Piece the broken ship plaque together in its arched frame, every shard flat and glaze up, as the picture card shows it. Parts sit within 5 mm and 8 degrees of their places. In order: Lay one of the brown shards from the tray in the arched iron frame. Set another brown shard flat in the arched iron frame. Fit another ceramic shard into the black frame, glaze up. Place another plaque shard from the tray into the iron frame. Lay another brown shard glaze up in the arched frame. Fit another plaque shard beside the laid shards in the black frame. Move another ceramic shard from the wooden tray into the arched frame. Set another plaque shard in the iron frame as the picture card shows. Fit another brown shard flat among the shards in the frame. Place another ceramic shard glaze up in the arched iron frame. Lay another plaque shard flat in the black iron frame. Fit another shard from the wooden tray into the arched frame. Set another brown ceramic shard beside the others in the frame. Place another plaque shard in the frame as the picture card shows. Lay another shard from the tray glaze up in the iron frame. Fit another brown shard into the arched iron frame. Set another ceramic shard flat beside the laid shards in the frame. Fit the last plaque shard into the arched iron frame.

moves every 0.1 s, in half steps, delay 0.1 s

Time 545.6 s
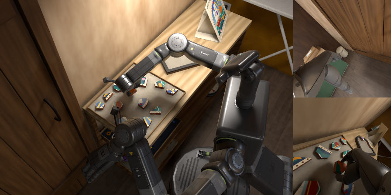C555 R476798468500600500524500597025t515518624i515573625m506544566r490540559l479540553e535728481 L462724333500600501593499536096t515512623i521394624m504394625r487393622l472396602e517719285

R585486573500464500500m500501497l500501498
R601498586500456500500
R606498588500452500500r499501499l500501499e621480608
R611498589498452499500e640484601
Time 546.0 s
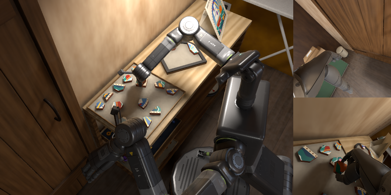C555 R492794482500600501500499600026t515518624i515573625m506545563r490541557l478541551e551719502 L462724333500600500593499536096t515512623i521394624m504394625r487393622l472396602e517719285

R611498586498452499500
R611498589500452497500
R608498586501454498500e690540564
R605500584500454500500e701566542
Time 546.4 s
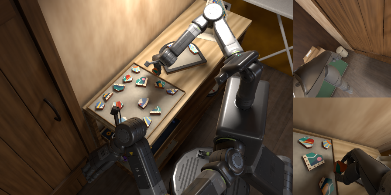C555 R514794502500600500464500593026t515518624i515573625m506545563r490542556l478542551e584720522 L462724333500600501593499536096t515512623i521394624m504394625r487393622l472396602e517719285

R599500579500456500500
R594504575500458500500
R592504573500460500500
R593506576501460498500e650610441
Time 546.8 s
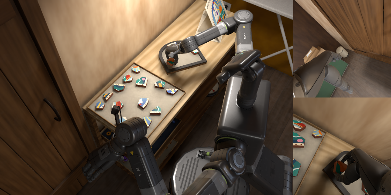C555 R535795519500600500436500577026t515518624i515573625m506545563r490542556l478542551e626739527 L462724334500600500593500536096t515512623i521394624m504394625r487393622l472396602e517719285

R599512581501456498500
R599516581501458498500
R582514567502464501500
R559512548503472500500e540526463
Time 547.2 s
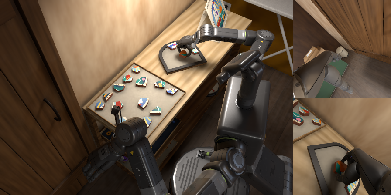C555 R555797536500600499416500554026t515518624i515573625m506545563r490542556l478542551e653758514 L462724334500600500593500536096t515512623i521394624m504394625r487393622l472396602e517719285

R534508529501482498500e516518482
R512502513e505506494
R503500503
hold
